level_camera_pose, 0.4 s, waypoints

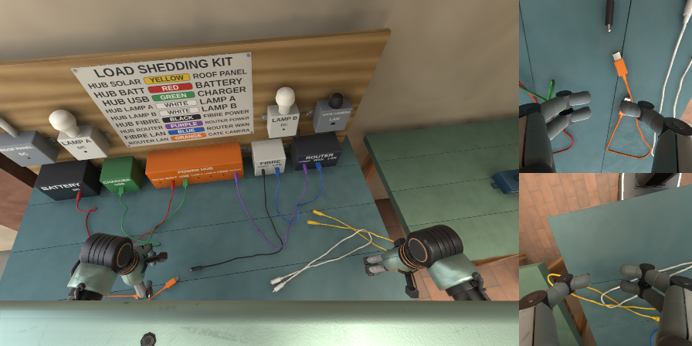R 340 739 142, 0 100 0, -100 0 0, 36, tips 0 -27 130, 12 26 131, -12 26 131. L -307 757 133, 0 100 0, 21 0 -98, 36, tips 0 27 130, 12 -26 130, -12 -26 131. Base. Head 0 58. Camera 817, 0 85 52, 100 0 0
R585685286500600500400500500036t500500500i500500500m500500500 L423689283500600500521500402036t500500500i500500500m500500500 B500500500 E500500

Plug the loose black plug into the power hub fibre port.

R585685285500600500400500500036t500499501i500501500m500501500 Lm500499500 B492422449 E499499
